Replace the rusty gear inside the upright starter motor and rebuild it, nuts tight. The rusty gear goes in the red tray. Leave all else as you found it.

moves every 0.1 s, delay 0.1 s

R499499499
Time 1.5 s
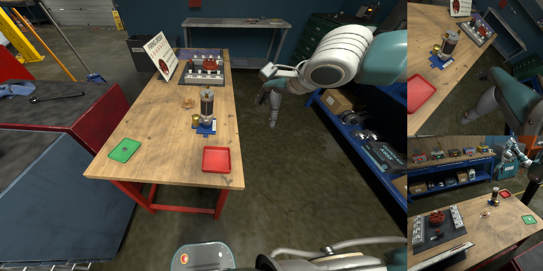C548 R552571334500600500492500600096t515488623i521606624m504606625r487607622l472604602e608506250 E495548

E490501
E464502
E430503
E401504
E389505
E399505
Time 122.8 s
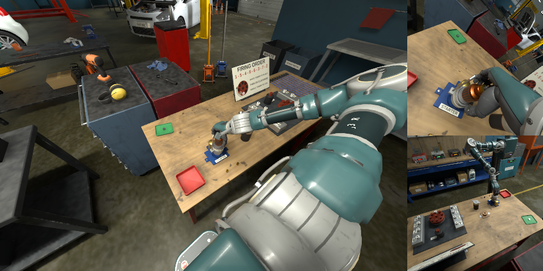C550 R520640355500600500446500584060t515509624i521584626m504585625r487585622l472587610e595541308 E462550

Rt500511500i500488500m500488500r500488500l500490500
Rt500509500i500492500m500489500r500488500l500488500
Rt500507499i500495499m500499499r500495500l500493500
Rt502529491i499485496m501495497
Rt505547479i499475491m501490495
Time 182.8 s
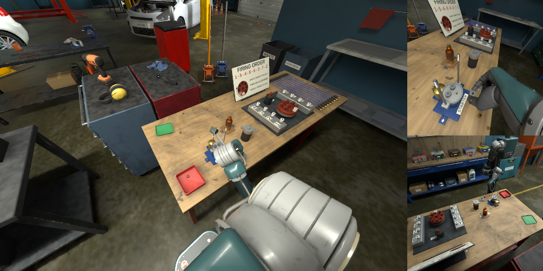C550 R529643342477591536584500554005t516532625i516560625m507544566r490542559l478541554e559634247 E462550

R499500500
hold
hold
R498499501
R493500510e502501516
R487503520e497502526
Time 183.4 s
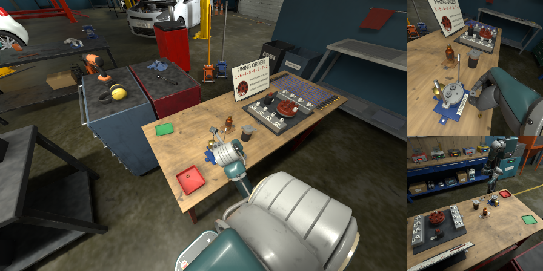C550 R529643343477591536584500554005t516532625i516560625m507544566r490542559l478541554e558635247 E462550

R485508525e492503527
R485512523e488504520
R490514513e493502509
R496513504e498501500
R500508498e501500496
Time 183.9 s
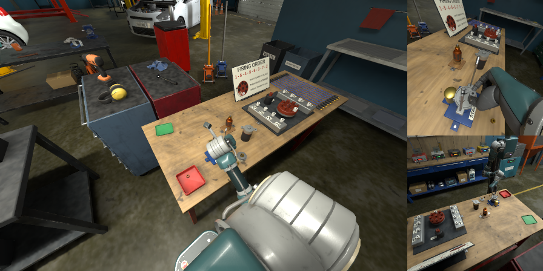C550 R523647353478591535584500554005t516532625i516560625m507544566r490542559l478541554e555636257 E462550

Re501500498
hold
hold
R499501499
R500502499
R500504499500501500500
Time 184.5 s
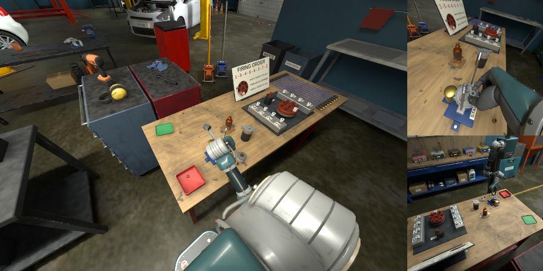C550 R523649353477591536584500554005t516532625i516560625m507544566r490542559l478541554e555636256 E462550

R500504499
R499504499
R500504499
R500504499t499506498i500496499m500500501
R500504499
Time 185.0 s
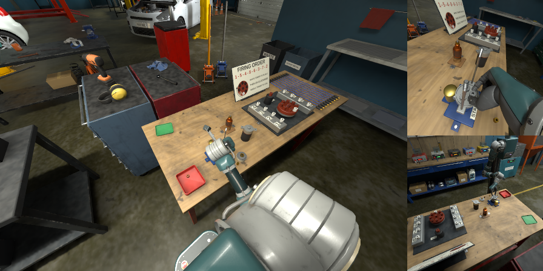C550 R523651353478591536585500553005t516532625i516560625m507544566r490542559l478541554e555636255 E462550

R500504499
R500503499
R500502499
Rt500507498i501494498
Rt500508498i501493498m500500499r500500499l501500499
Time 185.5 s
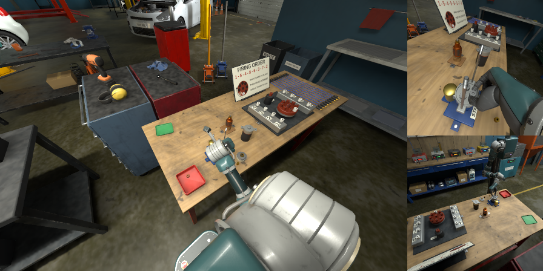C550 R523653353478591536585500553005t516532624i516560625m507544567r490542559l478541554e555636255 E462550

R500502499500500500500t500509498i501492498m500500498r500500498
Rt500510497i501491497m500500497r500501498l500501498
Rt500505499i501495499m500500499r500500499l500500499
Rt499500500i500501500m500500502r500500501l500500501
Rt500499500m500500502
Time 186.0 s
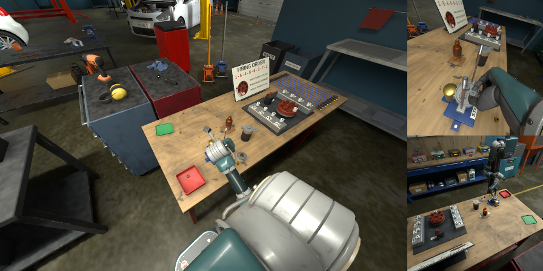C550 R523653353477590536585500553005t516532624i516559625m507544565r490542557l478541552e555636255 E462550

Rt500498500i500502500
Rt500497500i500502500
Rt499496500i499504500
Rt499496500i499505500
Rt499496500i499505500
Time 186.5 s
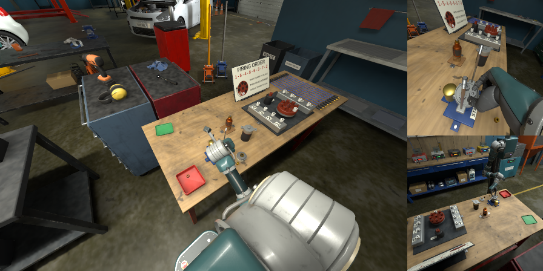C550 R523653353477590536585500553008t517530624i516562625m507544567r490542559l478541553e555636254 E462550

Rt499496500i499505500
Rt498496500
R499499499t498496501
R499494499t498498501i499503501m499499508r500498507l501498506
R500489498t499502500i500498500m499499507
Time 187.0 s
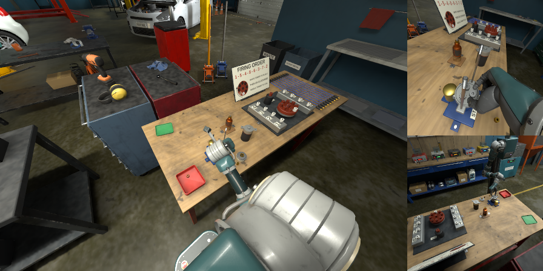C550 R523652353477591536585500553015t515526624i515567625m507544568r490541560l479540555e555636255 E462550

R500486497t500508498i501492498m499500503r500499503l500499503e504498505
R504486491t501512497i502488497m500500497r500500497l500500497
R509485483t500499501i500502501m500501502r500500501l500500501
R513487476m500500502r500500502
R513490474r500500502l500500502
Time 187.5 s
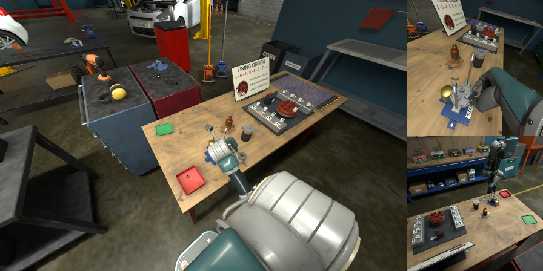C550 R525646348477591536585500553005t515532623i516562624m506543572r490540564l479539558e557635254 E462550

R511494480m500500501r500500502l500500501
Rm500500501r500500501
Rt500499500
R499501500
hold
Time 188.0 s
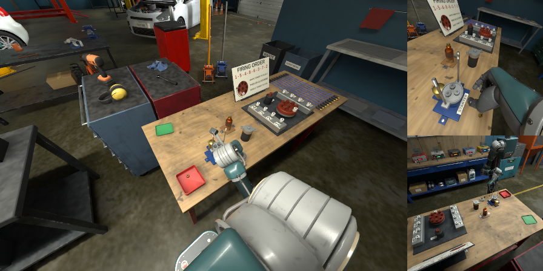C550 R529644343477591536585500553012t515528625i515566626m506543574r490540566l478539560e560634247 E462550

hold
Re489503495
Re474507488
Re463509484
Re460508485
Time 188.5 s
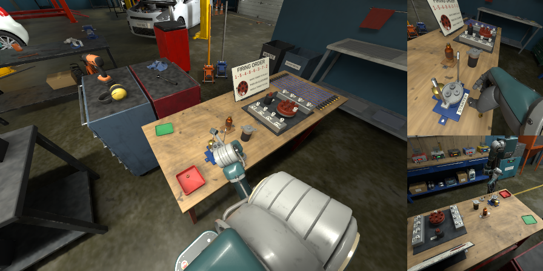C550 R529645342477591536585500553012t515527624i515566626m506543574r490540566l478539560e555635244 E462550

Re459506486
Re458504488
R507501500502495501500t500495500i500505500
R518504502504486502500t500490500i500511500e541491486
R532508504507477505500t500485500i500515500e596475484
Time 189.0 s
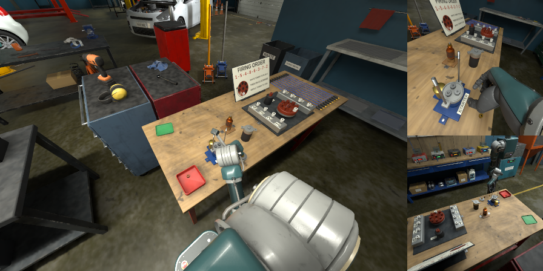C550 R531645343475590536582500557016t515525625i515568626m506543574r490540566l478539560e539638238 E462550

R540511505507470508500t500483500i500517500e617455483
R540512505507467510500t500483500i500516500e604444486
R535511505506470510500e581442494
R529511506505474509500e571440508
R525512507504477508500e570431524
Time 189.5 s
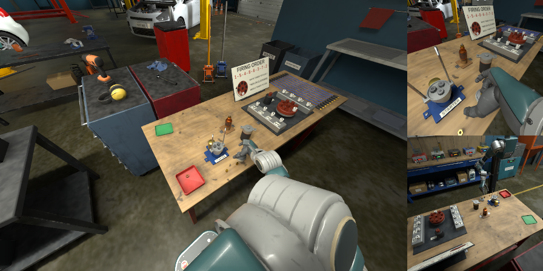C550 R547651345448581526545501589049t515503625i515591626m506543574r490540566l478539560e583618232 E462550

R519511506503482506500
R513509505502489504500
R504507501501491504500e526460531
R502507501501492503500e522460534
R508509503500494501500e515471530
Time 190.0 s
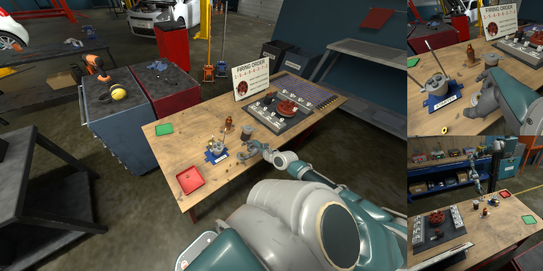C550 R554656346435575513520500598051t515501625i515592626m506543574r490540566l478539560e607591244 E462550

R512509506500495500500
R509507503500494502500
R504506500501492503500
R503506499501491503500
R504512502500491503500
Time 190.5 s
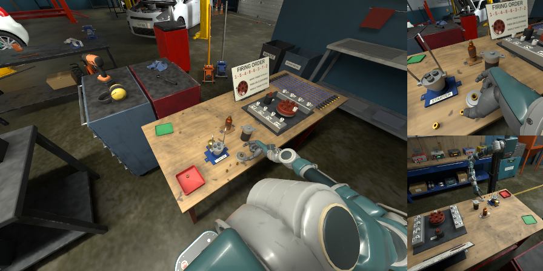C550 R558660348432573506508500600051t515501625i515592626m506543574r490540566l478539560e606593247 E462550

R504519503500490504500
R502519502500491503500
hold
hold
R499499499
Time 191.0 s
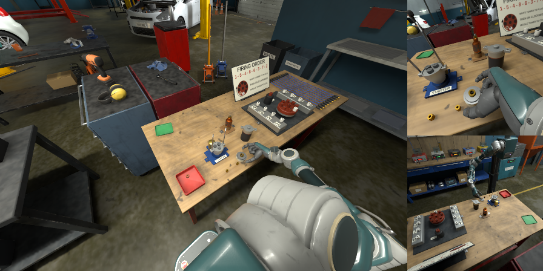C550 R559667348428569497496500600051t515501625i515592626m506543574r490540566l478539560e599605249 E462550

hold
R499501501
R496505505
R493509507
R493513507
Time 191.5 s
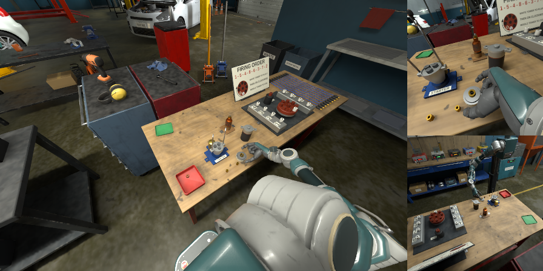C550 R558668349428569497496500600051t515501625i515592626m506543574r490540566l478539560e599605250 E462550

R495515504
R498514502
R499511500
R500508500
R500507499
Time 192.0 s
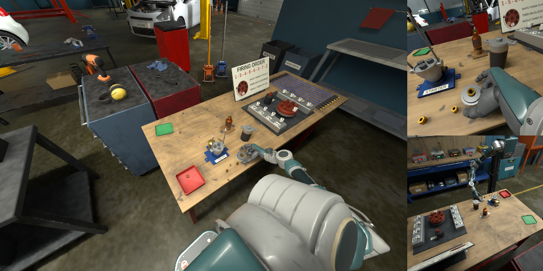C550 R557674351428569497495500600051t515501625i515592626m506543574r490540566l478539560e595609253 E462550

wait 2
Ri500501500
Rt500505500i500496500
Rt500511500i500490500
hold
Rt499510500i499490500
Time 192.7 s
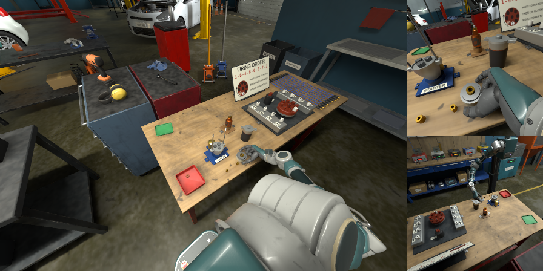C550 R557676351428569497495500600045t516506625i515588626m506543574r490540566l478539560e595611253 E462550

Rt499499500i500499500
Rt499503500i500496500m500500499r500500499l501500499
Rt500510499i501490499m500500497r500500497l501500498
Rt500516498i501485498l501500497
R499498500m500500497r500500497
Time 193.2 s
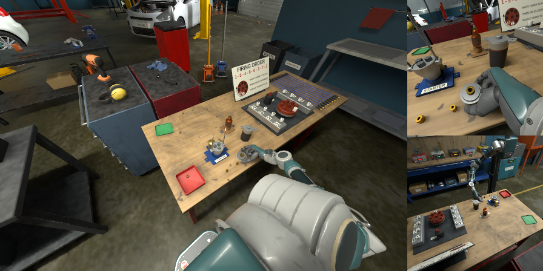C550 R557676351428569497495500600036t516511625i515581626m506543573r490540565l479539559e595611253 E462550

R499495500t501519497i502482497m500500497r500500497l501500497e503495502
R498490500t501519497m500500497r500500497
R498486499m500500497r500500497l500500498
R498480500500492500500m500500497r500500497l500500498
R498474503500480500500
